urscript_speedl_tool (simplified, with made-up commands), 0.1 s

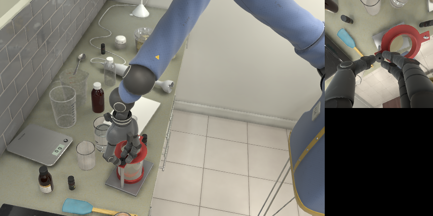R -59 936 791, 1 100 0, 75 0 66, 14, tips 0 -19 176, 15 18 178, -15 16 178. Base. Camera 2022, 6 66 75, 100 -8 0

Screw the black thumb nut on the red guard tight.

speedl(in_tool([0.005, -0.005, 0.000, 0.03, -0.03, 1.97]), a=5)
rq_move(255)
set_thumb([0.000, 0.000, 0.000])
set_index([0.000, 0.000, 0.000])
set_middle([0.000, 0.000, 0.000])
set_base([0.000, 0.000, 0.00])
